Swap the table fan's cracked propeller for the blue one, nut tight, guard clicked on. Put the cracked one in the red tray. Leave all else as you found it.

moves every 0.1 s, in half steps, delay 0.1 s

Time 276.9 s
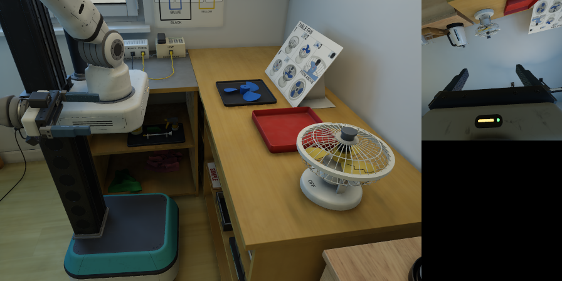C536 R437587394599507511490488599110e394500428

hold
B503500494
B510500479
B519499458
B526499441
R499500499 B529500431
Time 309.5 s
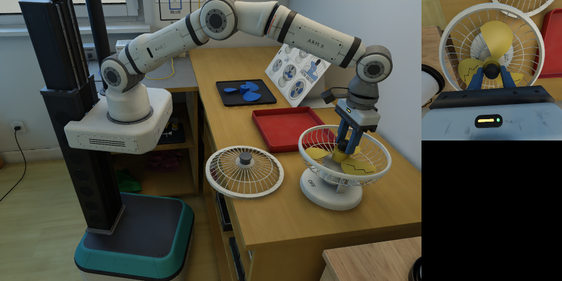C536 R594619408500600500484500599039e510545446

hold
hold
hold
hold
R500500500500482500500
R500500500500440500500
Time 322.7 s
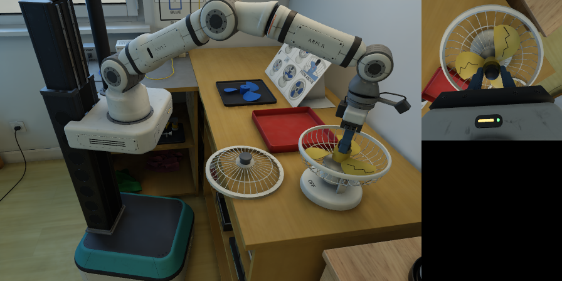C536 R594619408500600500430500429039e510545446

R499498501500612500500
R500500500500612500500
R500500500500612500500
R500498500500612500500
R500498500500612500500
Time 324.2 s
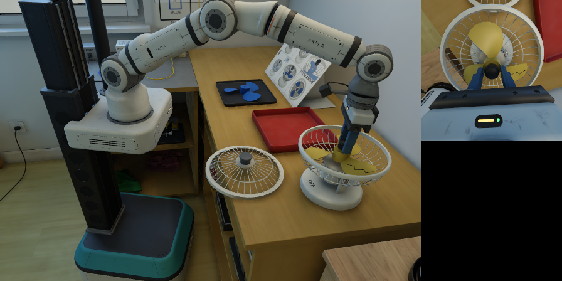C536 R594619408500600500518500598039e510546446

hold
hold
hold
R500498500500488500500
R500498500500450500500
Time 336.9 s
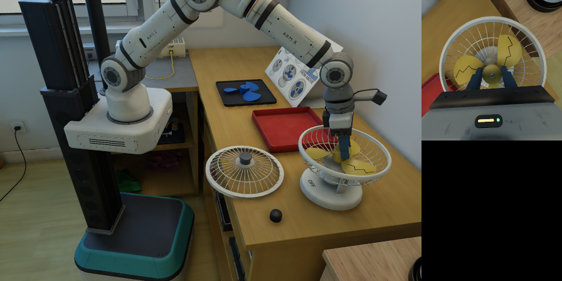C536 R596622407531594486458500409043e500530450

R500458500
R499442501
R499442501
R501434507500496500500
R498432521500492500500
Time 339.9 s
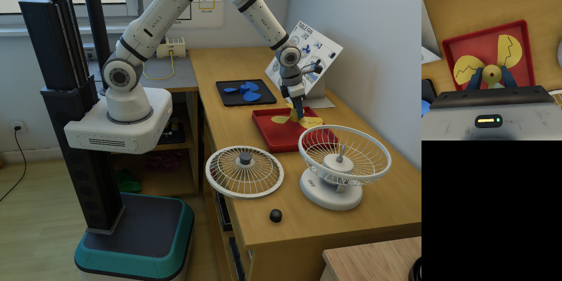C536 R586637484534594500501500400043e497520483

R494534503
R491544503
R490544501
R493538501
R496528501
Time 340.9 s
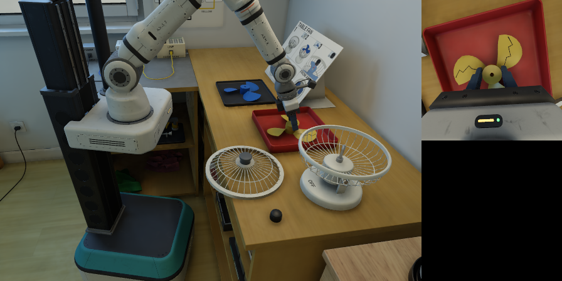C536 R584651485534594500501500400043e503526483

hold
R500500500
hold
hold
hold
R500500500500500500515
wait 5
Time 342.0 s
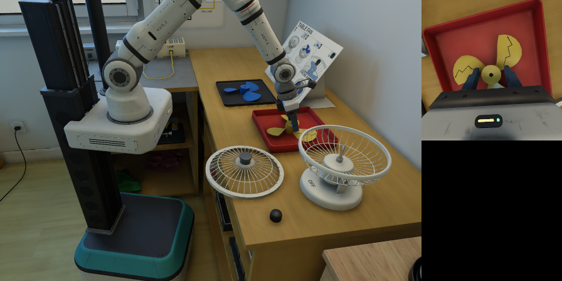C536 R584651485534594500501500400058e503526483

R500492500
R500472500500496500500
R499446501500494500500
R495422507500492500500
R488412522500488500500
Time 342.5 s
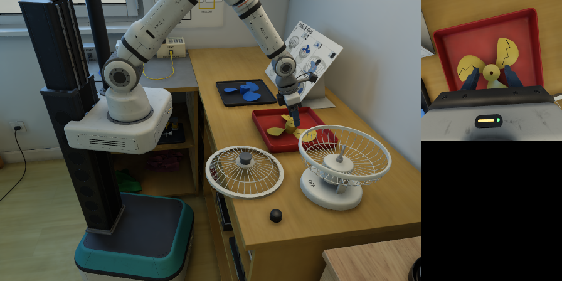C536 R584641485534594501505500400058e497520483

R477416543500484500500
R468432562500482500500
R459456579500480500500
R454478589500480500500
R451492592500482500500
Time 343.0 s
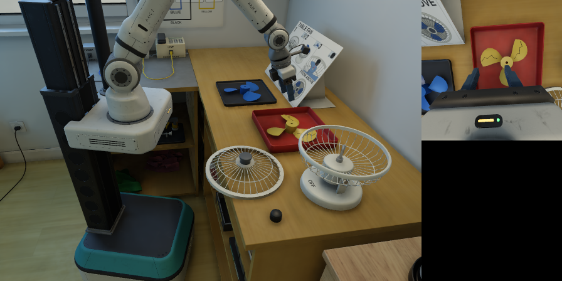C536 R574625502534594507521499402058e484511489

R451498592501482501500
R450500593501482501500
R451500594500482500500
R451500594500482500500
R450500593501482501500
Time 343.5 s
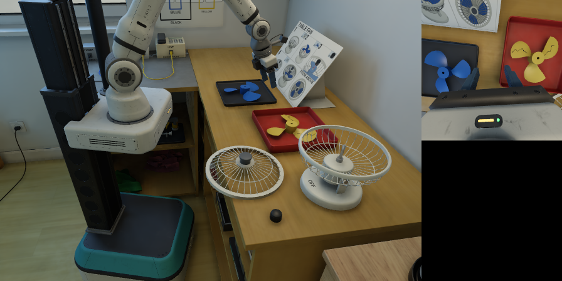C536 R561625528532594512537499407058e477508497

R451500592503482500500
R451500592501482499500
R451500592500482500500
R451502592501482501500
R454506589501484501500
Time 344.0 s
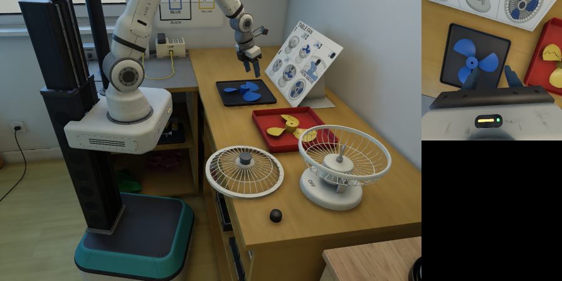C536 R548625552529594518552500414058e472508506

R463518572500486500500
R481542545500490500500
R499554520501494501500
R514548509
R517532509
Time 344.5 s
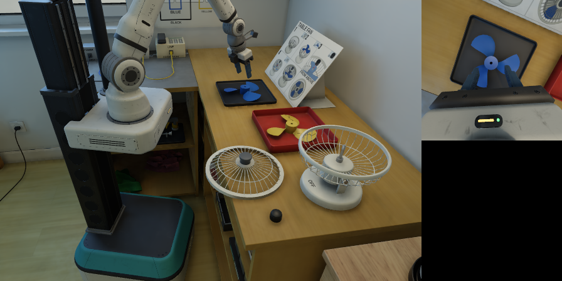C536 R544635563527594520558500419058e476513514

hold
hold
hold
hold
R505522506
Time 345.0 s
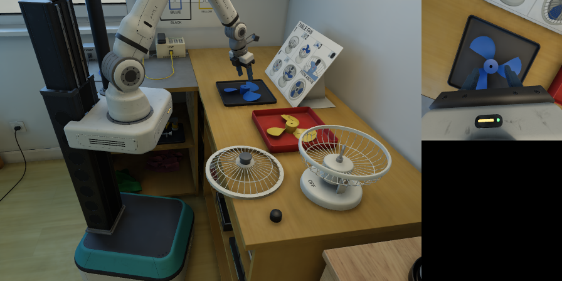C536 R545637564528594520558500419058e478514515

R511542512
R511550512
R507544507
R501536504
R500532503
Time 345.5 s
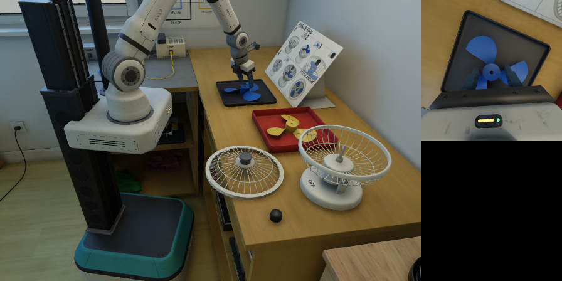C536 R547648566527594520558500419058e484520520

R500520500
hold
hold
R500498500500500500478
hold
hold
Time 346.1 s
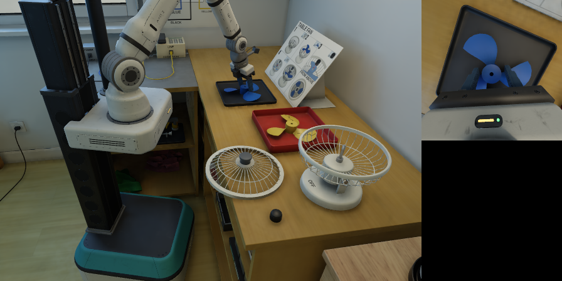C536 R547651566527594520558500419055e486522521

R500500500
hold
hold
R500500500500500500493
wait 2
R500476500
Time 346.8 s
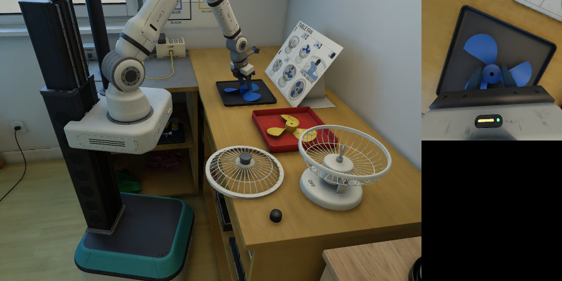C536 R547651566528594520558500419043e486522521

R500450500500504500500
R500420500500508500500
R500402497500508500500
R503394492500510500500
R505394482500512500500
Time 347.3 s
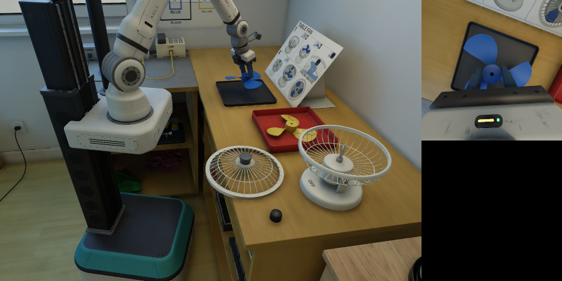C536 R548630566529594518553500415043e475512514

R511400468500514500500
R515408451500516500500
R521422431500518500500
R527438418499518499500
R530458406499518499500
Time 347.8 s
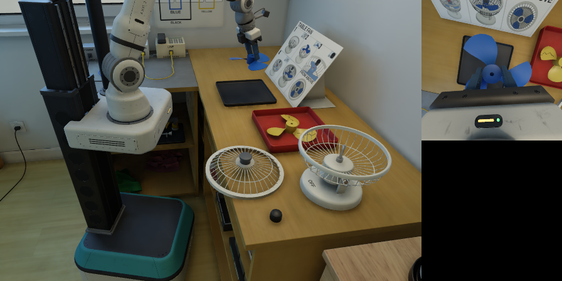C536 R552607551531594514540500408043e465504502

R531474401500520500500
R529488396499518501500
R531496395499518501500
R531500395499518499500
R531500395499518499500
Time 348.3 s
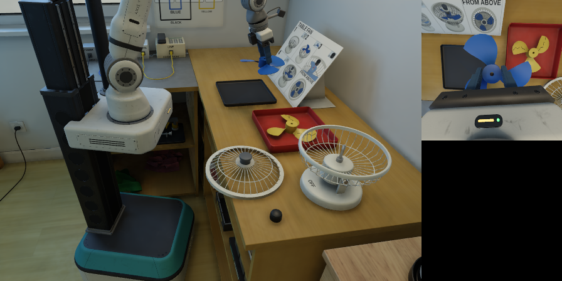C536 R561604523533594509524500403043e465502493

R531500395500518500500
R532500397500516500500
R534500395499516499500
R531498395497518500500
R531498395499518501500
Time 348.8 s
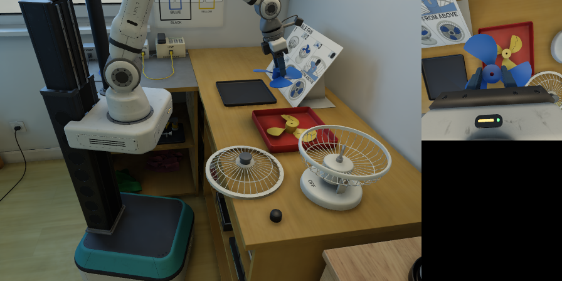C536 R569604495534594503508500400043e468503485

R531498395500518500500
R531500395499518499500
R531500395499518499500
R531500395500516500500
R531500395500516500500
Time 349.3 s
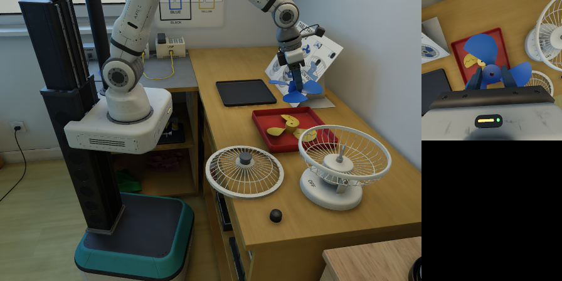C536 R578604467534594498493501400043e475506477

R531500395499518499500
R529498396499518499500
R529500396500518500500
R531500395499518501500
R531500395497518500500
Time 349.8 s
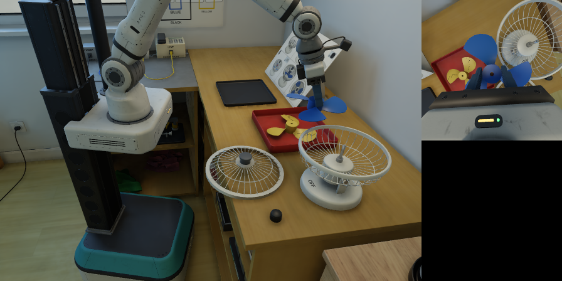C536 R586604438533594492476500403043e484513467

R531498395499516499500
R529498396499516499500
R529500399500518500500
R525506415500516500500
R518512434499512499500
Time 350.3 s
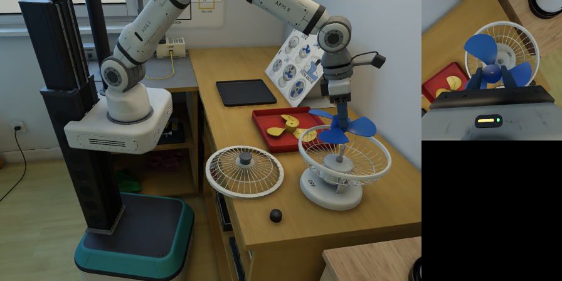C536 R594604412531594487462500408043e494523455

R511520462499506499500
R505524485500504500500
R502516496
R500504500
hold
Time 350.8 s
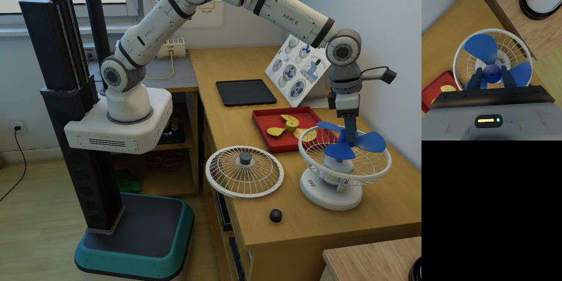C536 R596609406531594486458500409043e497526452

hold
R500500500
R499504501
R499508501
R499510501
R497512500
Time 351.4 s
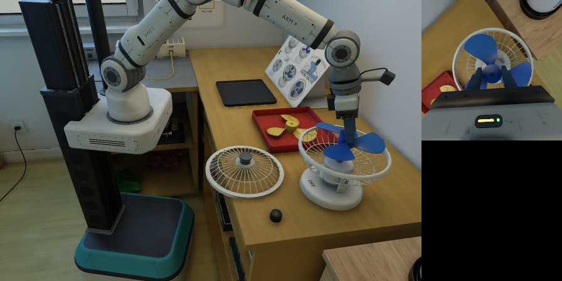C536 R596610407531594486458500409043e497526452

R497512500
R500510500
R500510500
R500512500
R500512500
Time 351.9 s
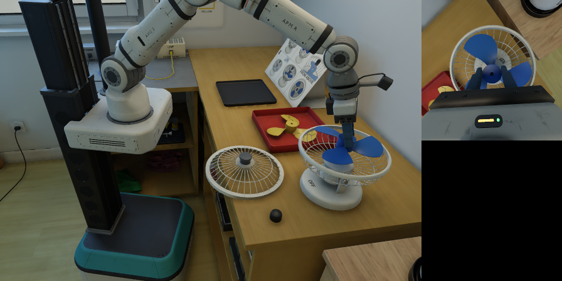C536 R596614407531594486458500409043e498527451

R500510500
R500510500
R500510500
R500510500
R500510500
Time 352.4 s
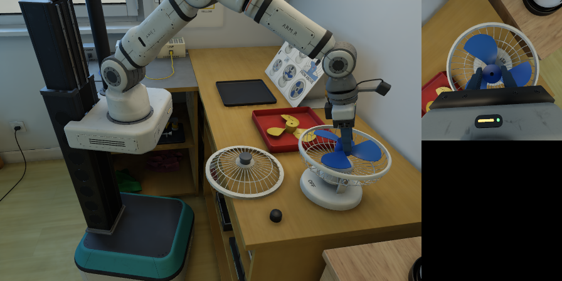C536 R596617407531594486458500409043e498528451

R499510499
R499510499
R500512500
R500512500
R500512500
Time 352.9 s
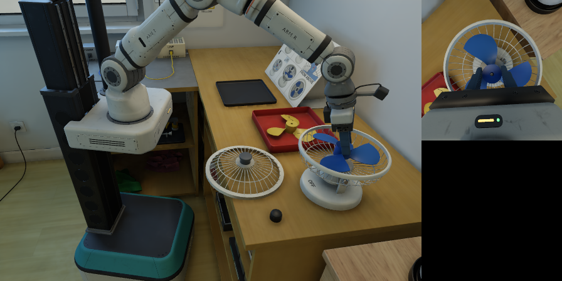C536 R596620407531594486458500409043e499529451

R500510500
R500512500
R500510500
R499510499
R499510499
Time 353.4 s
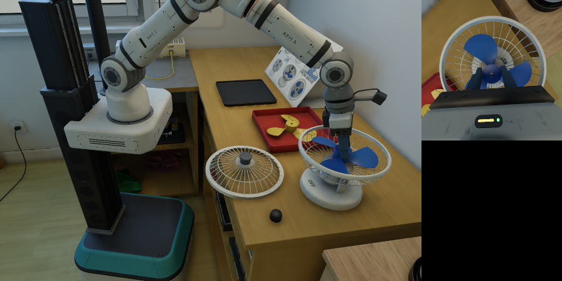C536 R596622407531594486458500409043e500530450

hold
R500500500
hold
hold
hold
hold
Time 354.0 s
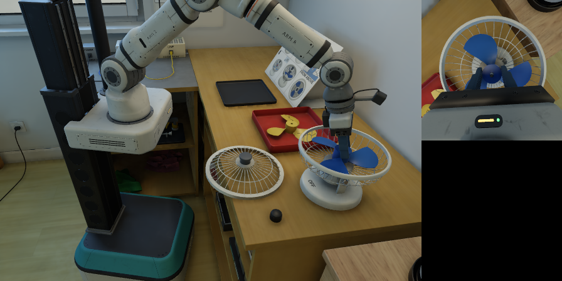C536 R596622407531594486458500409043e500530450

hold
R500500500500500500513
hold
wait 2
R499490499500498500500
R499468501499494501500
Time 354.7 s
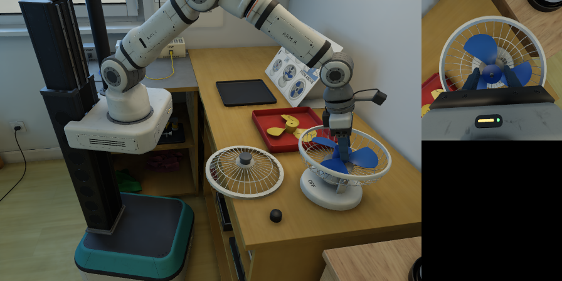C536 R596622407531594486459500409056e500530450

R490448495500488506492
R472436488500476508500
R449446471500468511500
R427470459499466514500
R414492451501464516500
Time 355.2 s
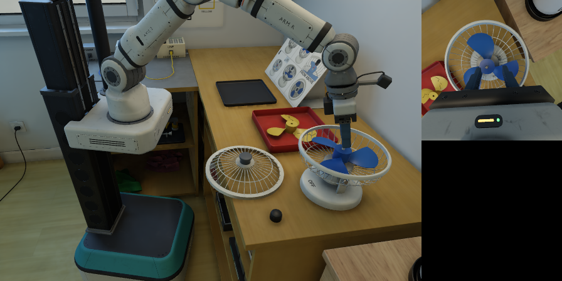C536 R588609403527596491477497403048e493524448

R410502450501464516500
R409500448499464514500
R410500450499464514500
R410502450499464514500
R409504448499462517500
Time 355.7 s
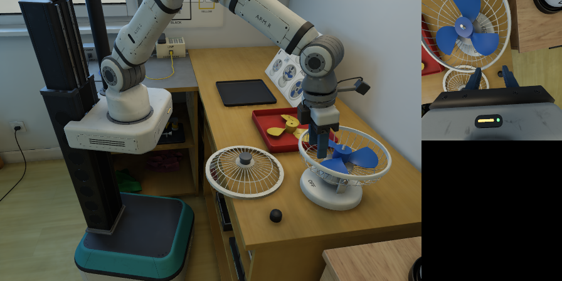C536 R564609389516599498511496401048e483520442

R415514453498464515500
R435536462499468514500
R456556476500476511500
R476570486500482508500
R490574495500486506500
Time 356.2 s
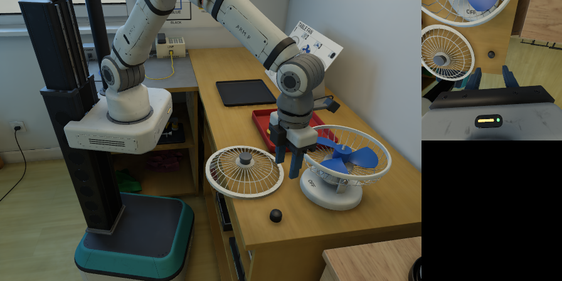C536 R546618379504600500539498408048e482523436

R497576500500490503500
R500574500500492503500
R501570501500492503500
R506560503500494503500
R510548505
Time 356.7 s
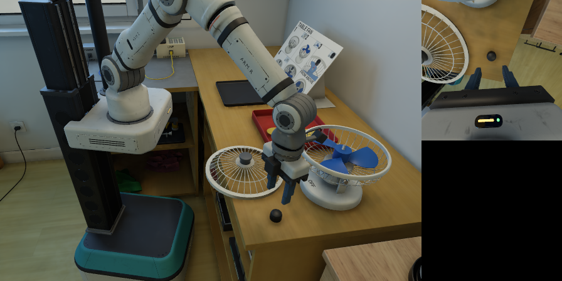C536 R546638379501600500547500412048e488531431

R510530505
R506514503
hold
hold
hold
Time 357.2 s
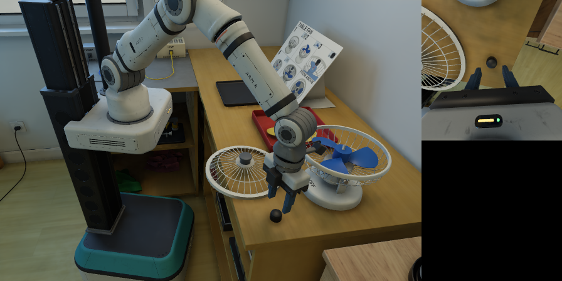C536 R548644379500600500547500412048e490533430

hold
R499520499
R499542499
R500550500
R500544500
R499536501
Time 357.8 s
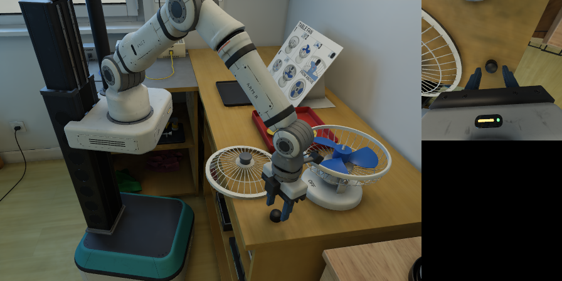C536 R548653379500600500547500412048e492537428

R500532500
R500520500
hold
hold
R500498500500498500476
hold
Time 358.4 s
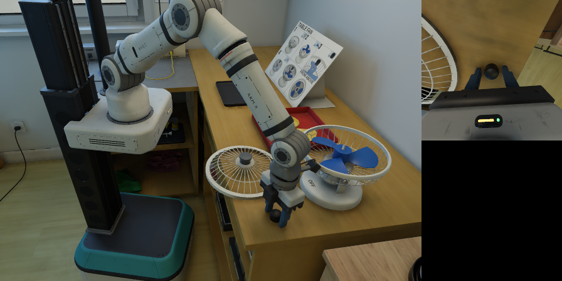C536 R547658379500600500547500412048e493540427

hold
hold
hold
hold
hold
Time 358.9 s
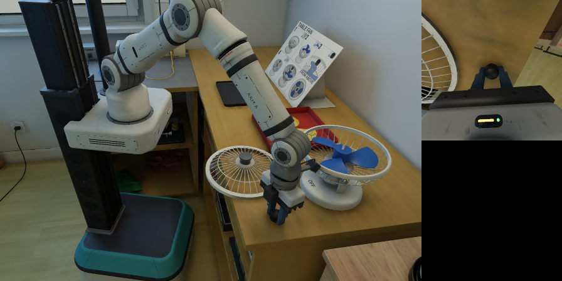C536 R548657379500600500548500412029e493540427

hold
R500476500500496500500
R500450500500492500500
R500424500500488500500
R500408500500484500500
R500398500500480500500
